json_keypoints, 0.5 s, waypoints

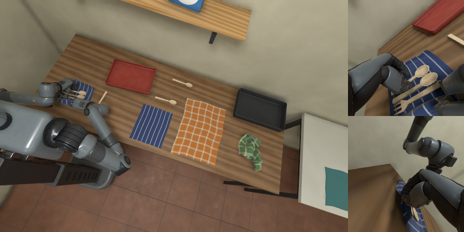R 306 16 37, 24 53 -81, -8 84 53, 0, tips 17 41 122, 24 54 123, 6 52 123, -14 43 56. L 398 85 36, 0 -1 -100, -100 -1 0, 16, tips 17 -30 124, 25 -63 125, 6 -63 125, -13 -40 67. Base. Camera -1 -585 1146, 35 -2 -94, 24 -96 11
{"right": {"points": [277.0, -48.3, 134.6, 306.5, 7.3, 32.0, 304.8, 24.2, 42.6], "thumb": [17.3, 41.0, 121.6], "index": [24.2, 54.1, 123.2], "middle": [5.6, 52.0, 122.9], "ring": [-13.5, 42.6, 56.3]}, "left": {"points": [398.0, 85.9, 155.9, 379.9, 84.7, 35.9, 416.2, 85.2, 35.9], "thumb": [16.6, -30.5, 124.0], "index": [25.0, -63.4, 124.9], "middle": [5.6, -63.2, 124.6], "ring": [-13.1, -40.0, 66.8]}, "base": [0.0, 0.0, 0.000]}

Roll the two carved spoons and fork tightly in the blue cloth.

{"right": {"points": [277.3, -48.0, 134.9, 306.8, 7.6, 32.2, 305.1, 24.5, 42.9], "thumb": [18.3, 49.3, 118.3], "index": [24.1, 48.9, 121.3], "middle": [5.6, 48.7, 121.3], "ring": [-13.4, 42.6, 56.2]}, "left": {"points": [407.8, 88.1, 144.9, 389.1, 86.1, 24.9, 426.3, 88.1, 24.9], "thumb": [16.7, -29.9, 124.0], "index": [25.1, -63.8, 125.0], "middle": [5.6, -63.6, 124.6], "ring": [-13.5, -40.0, 67.0]}, "base": [0.2, 0.0, 0.000]}
